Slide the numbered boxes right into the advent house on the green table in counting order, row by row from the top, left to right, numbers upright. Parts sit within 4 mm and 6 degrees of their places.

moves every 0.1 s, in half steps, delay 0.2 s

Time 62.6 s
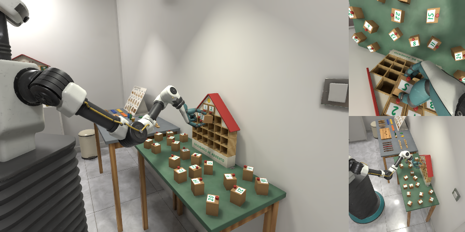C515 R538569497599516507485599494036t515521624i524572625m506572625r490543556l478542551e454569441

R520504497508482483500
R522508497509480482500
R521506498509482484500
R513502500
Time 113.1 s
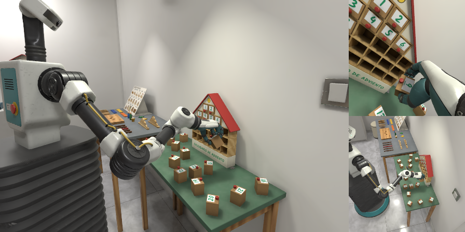C515 R545586468543589514578456545040t515519624i524574625m506574625r490542556l478542551e463567381

R460494542473448471500
R462494543473450471500
R472498544471456473500
R482502547468460474500
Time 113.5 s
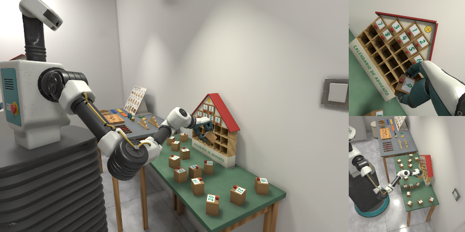C515 R538585475551585515552456573040t515519624i524574625m506574625r490542556l478542551e462567381

R485506556468462476500
R483504564468460474500
R478500567469458472500
R476496566468456466500
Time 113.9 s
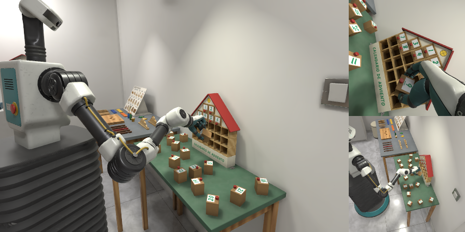C515 R535585484561578514522467592040t515519624i524574625m506574625r490542556l478542551e459575390

R479490565470454462500
R483486564472456460500
R493482558480462463500
R502482551486470469500
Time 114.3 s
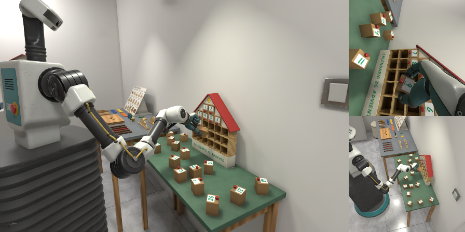C515 R531585497572567518489486598040t515519624i524574625m506574625r490542556l478542551e456583406

R504486530493482481500
hold
R498496499501498498500
hold
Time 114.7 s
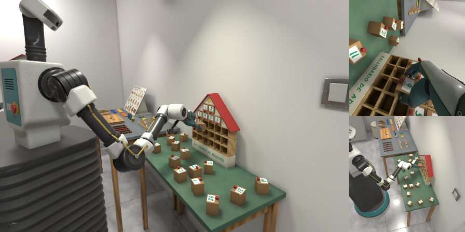C515 R532582508580553527467501594040t515519624i524574625m506574625r490542556l478542551e455585417

hold
hold
R496494501498498501500
R496492501495496503500
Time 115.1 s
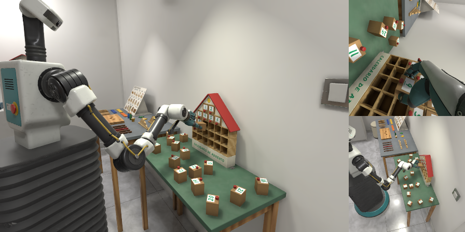C515 R532582508580553528466501594040t515519624i524574625m506574625r490542556l478542551e455584417

R499492504
R502492507
R507492511t500517497m500492498l500500499
R509490513
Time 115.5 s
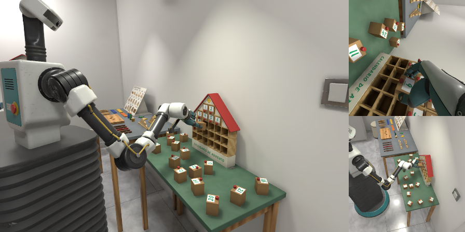C515 R532582508579554528465503594040t515519624i524574625m506574625r490542556l478542551e456584418

R509490513
R509492511501496498500
R515500506505490491500
R520504502509482484500
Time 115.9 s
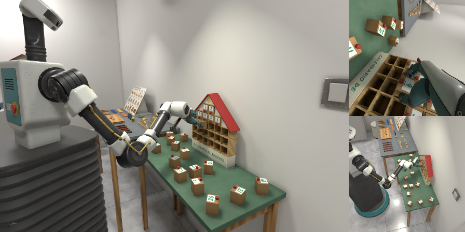C515 R534581510579554528465503594040t515518624i524574625m506574625r490542556l478542551e457583421

R525508501510480482500
R525506501509482484500
R516504501
R504498499501496496500
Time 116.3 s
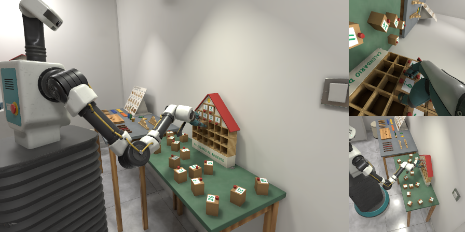C515 R538582511580545539455502589040t515518624i524573625m506573625r490542556l478542551e459581418

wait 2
R500498500t501514498i499494499m500494499
Rt500505500i500498500m500498500
Rt500499500i500501500m500501500
R496500499t500497500i500503500m500503500
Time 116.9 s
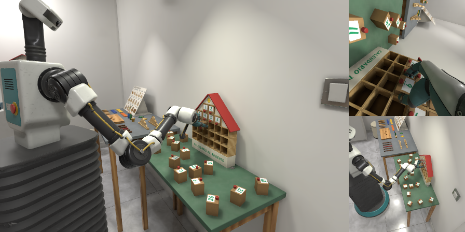C515 R539582512580543543452502588040t515518624i524573625m506574625r490542556l478542551e461580416

R485500494t500496500i500505500m500506500
R470498487t500496499i500506500m500507500r500500503l500499504
R458494479500502500500i500504500m500505500r500499504l500499503
R455494474500504500500t500499500m500502500r500498507l501498506
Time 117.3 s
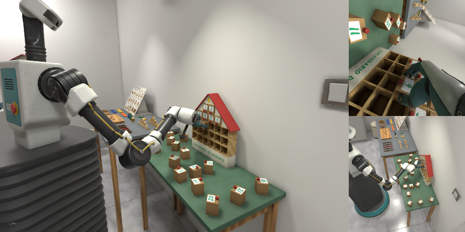C515 R539583511580543543452502588047t515515625i524576625m507576625r490542556l478542551e460580415

R474490467500506500500t500501500r500499504l500500503
R500484465r500500504l500501503
R526484476500504500500r500500502l500500502
R538490497r500500502
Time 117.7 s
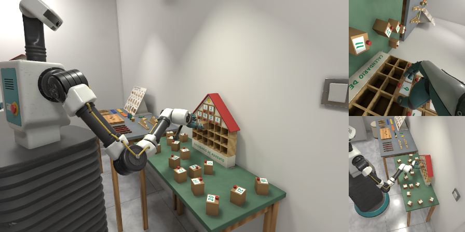C515 R532582507581543541454502589053t515512624i524580625m507581625r490541562l478540556e457582408

R538494511r500500502
R533494516r500500502l501500501
R523496513l501500501
R514496508r500499501
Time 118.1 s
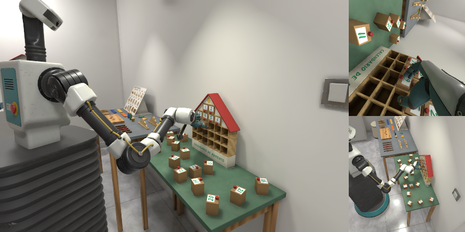C515 R539581504581543539456502590053t515513624i524580625m507581625r490541565l478540558e461579407

R505496504l500499501
Rm499501501
hold
Rm499501502
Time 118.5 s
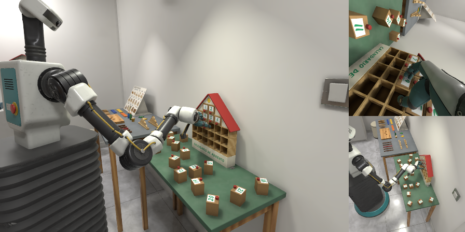C515 R542581506581543540455502589052t515513624i524580625m507580624r490540566l479540559e463578410

hold
R498496499m498501502
R491498495m498502502
R479498492
R464498487
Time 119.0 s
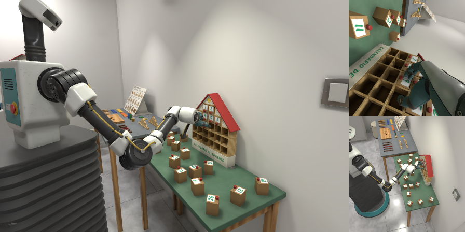C515 R542581506581543540455502589052t515513624i524580625m506580625r490540566l478539560e463578410

R449502502502504509500m501500499
R439514530503512524500m501499499
R438524563505520539500
R440532584504524549500
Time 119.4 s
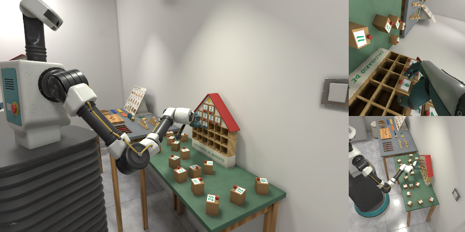C515 R535582505580545539457500590053t515513624i524580625m506581626r490540566l478539560e460580407

R445534594505524554500
R448534597504524556500
R450532598504526556500
R448532597503526555500
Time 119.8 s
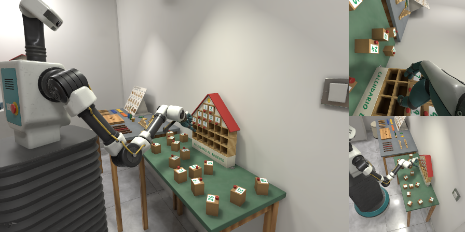C515 R524590521567569529474485595052t515513624i524580625m506581626r490540566l478539560e450587429

R448532597503524555500
R450532592503524555500
R450528585501524554500
R448526570497526553500
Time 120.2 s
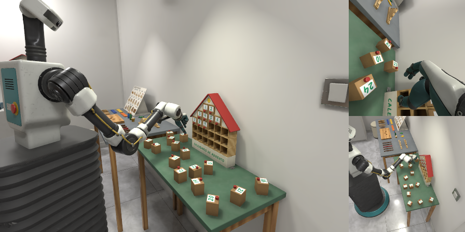C515 R513598540541589521497478597052t515513624i524580625m506581626r490540566l478539560e443583451

R446518555493526552500
R446516534487528550500
R449516518484526545500
R455524505484524539500
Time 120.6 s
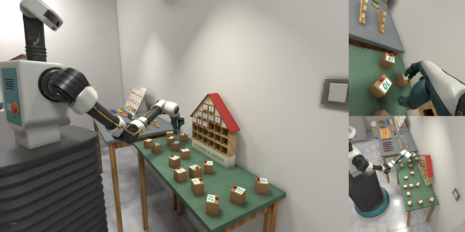C515 R502603553509599514522485596052t515513624i524580625m506581626r490540566l478539560e441575465

R467520499490516526500
R484512497
R494500498499502504500
hold
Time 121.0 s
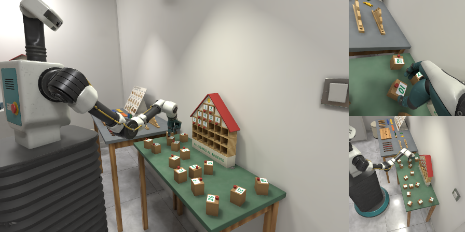C515 R494608554487599505537500593052t515513624i524580625m506581626r490540566l478539560e440571470

hold
R496516499501500498500
R494536498
R492550498
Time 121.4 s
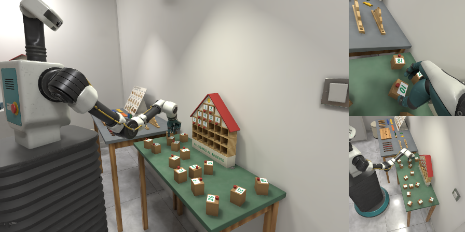C515 R494608554487599505537500593052t515513624i524580625m506581626r490540566l478539560e440571470

R496542499t500505500i500495500m500495499
R498530499
R498516499t500505500i500495500m500495500
R498506499t500504500i500495500m500496500
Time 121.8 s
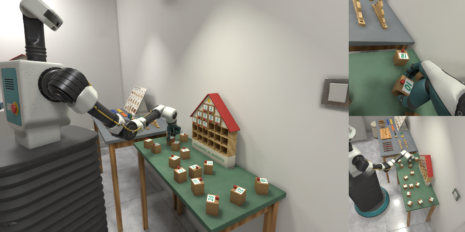C515 R493617554487599505537500593048t515515624i524578625m506578625r490540566l478539560e439573469

Rt500499500i499500500m500496500
Rt500505500i499498500m500498500r500500499
R499496498t501512498i499495499m500496499r500500497l501500498
R499484498t501519497i500492499m500494498
R501470498501498496500t501517497r500500497l501501497
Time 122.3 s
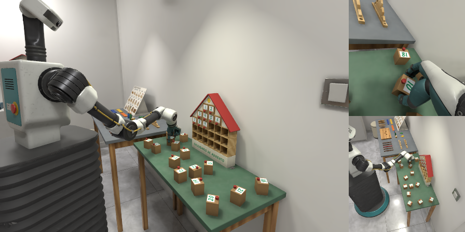C515 R493619554487599505537500593044t515516624i523575625m506575625r490540566l478539560e439573469

R515450500508490481500t501517497i499490499m500491498r500500497
R530434498514482467500i499490498r500500497l501500497
R541424487518478453500r500500497l500500498
R543424473516476446500r500500497l500500498
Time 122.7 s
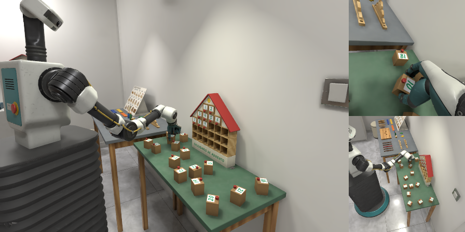C515 R494615554491599506535497594041t515519624i524575625m506575625r490540563l479540557e439573469

R544426450511478441500t502518497r500501497l500500498
R541430431506480439500
R540442408500484437500r500501498l500501498
R538456392496486436500
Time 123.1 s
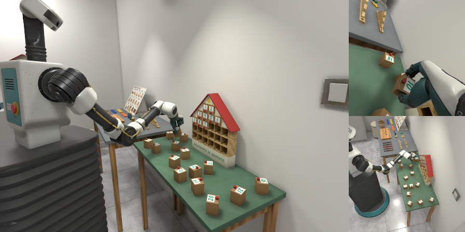C515 R504600549523596518516478596040t515519624i524574625m506574625r490540559l479540554e438578462

R538472384493486438500
R540480380493486438500r499501499l500501499
R545482382493486439500
R553482384491484439500
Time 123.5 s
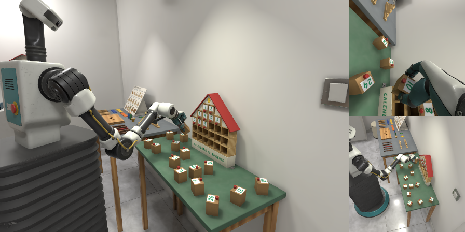C515 R514591530559578521496477597040t515519624i524574625m506574625r490541557l478541552e437588445

R563480392489482438500r500502499
R569478401490480443500
R568476420492482450500
R558476444493486460500
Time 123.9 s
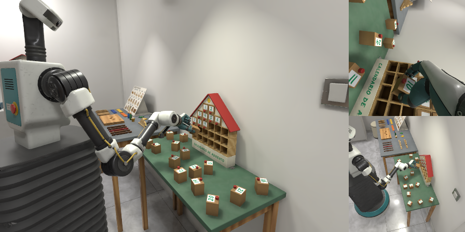C515 R525587508583550525478488597040t515519624i524574625m506574625r490542556l478541551e444591417

R536484471494492477500
R514492489
R498496499501500498500
hold
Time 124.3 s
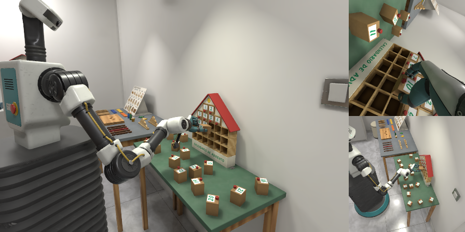C515 R538582496590528532466501594040t515519624i524574625m506574625r490543556l478541551e454582397

hold
hold
R498496501501500498500
R496496501499500496500
R497494503
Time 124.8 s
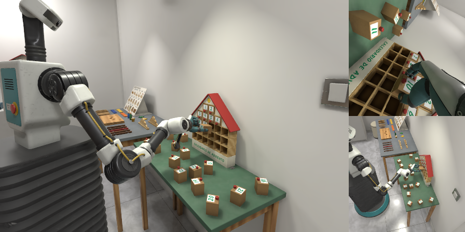C515 R537582496591527532466501594040t515519624i524574625m506574625r490543556l478541551e454582397

R502492507
R507490511
R509490513
R509490513
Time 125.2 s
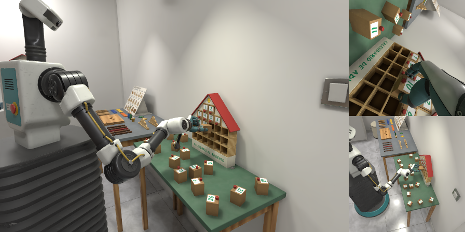C515 R538582496591525532466502594040t515519624i524574625m506574625r490543556l478541551e453583398

R509492511503498497500
R517500507505490491500
R524506503508482486500
R531508501509480484500
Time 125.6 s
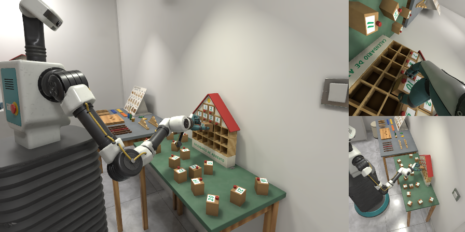C515 R540581499591524533465501594040t516518625i524574625m506574625r490543556l478541551e455583402

R529508502509482484500
R518502501
hold
hold
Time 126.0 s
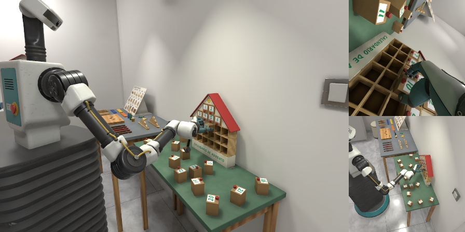C515 R545583500589514544455500590040t516518625i524574625m506574625r490543556l478541551e459579399

hold
Rt500509498i500496499m500496499
R500498500t499500500i500499500m500499500
R500500500t500498500i500502500m500502500
R498500499t500496500i500504500m500504500
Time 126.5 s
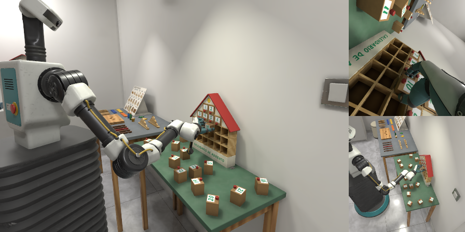C515 R546583500588512546454500589041t515518624i524574625m507574625r490543556l478541551e460578399

R487500494t500495500i500506500m500507500r500499502l500499502
R474500488500502500500i500505500m500507501r500500504l500499504
R460498482500504500500t500498500i500503500m500504501r500499504l500499503
R457494477500508500500m500501500r500497504l501499505
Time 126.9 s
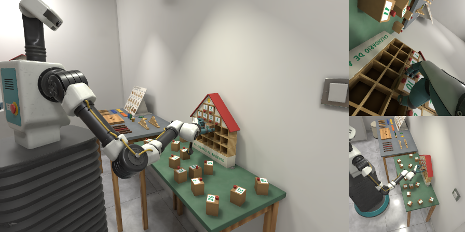C515 R545583499588512546454500589051t515514625i524579625m507579625r490543557l478541552e460578398

R473488471500508500500m500499500r500498504l501499504
R499484468501508498500r500498504l501499504
R523484480501504498500r500500502
R533490495r500500502
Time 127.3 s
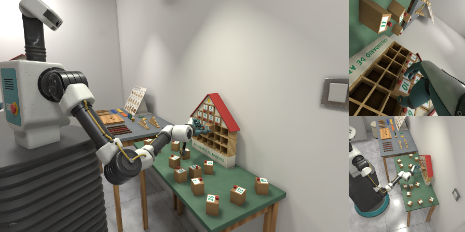C515 R540583494590512542458500591054t515512624i524581625m507581625r490540563l479539558e455580393

R538492507t500501500m500495499r500500502
R535496510m499491499r500500502
R526498510m499488499
R519498508m499485498
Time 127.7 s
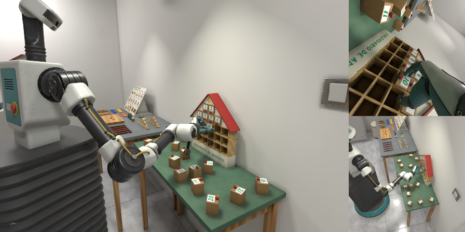C515 R546581494590512541458500591058t515513624i524581625m507590626r490540566l479539559e459577393

Rm499484498
Rm499482498
Rm499481498
Rm499480497
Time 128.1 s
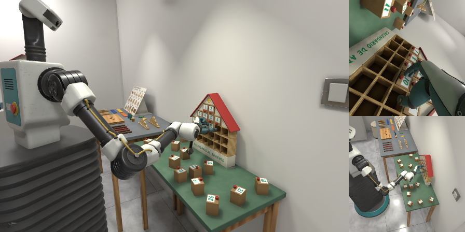C515 R548581495590512542458500591057t515513624i524581625m507589626r490540566l479539559e460577395

Rm499478497
R502496494m499477496
R495496488m499476496
R482496484m499475495
R468498480m499474494
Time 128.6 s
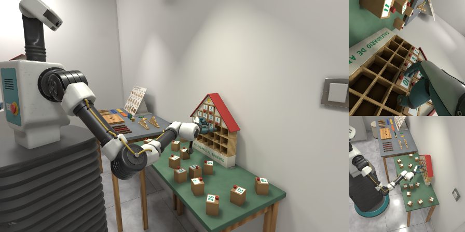C515 R547581495590512542458500591056t515513624i524581625m507588626r490540566l479539559e460577395

R461504484501506504500m499483496
R461510497502512513500m500510503
R467516507504522522500m501516504
R474522511506530531500m501514503
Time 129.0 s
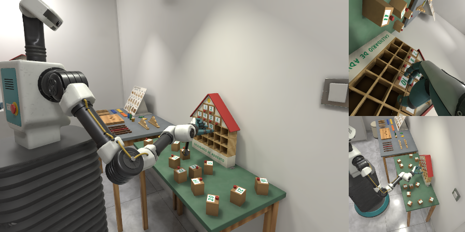C515 R542582492591514539460499592044t515513624i524581625m505564621r490540566l479539559e457578391

R478522512507538533500
R480522511506540535500
R482520511506540535500m500501500
R483520509506538535500
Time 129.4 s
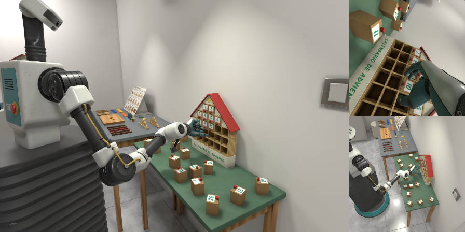C515 R537588493592534518485489598052t515513625i524581625m506580625r490540566l479539559e446588402

R483518509507536533500
R483514508505532531500
R488508507504524522500
R491502502501512511500
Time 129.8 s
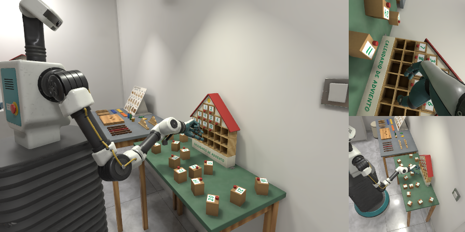C515 R534593494586552500509485598052t515513624i524581625m506581625r490540566l479539559e442591412

hold
R498496499500500500500
R498496499
hold
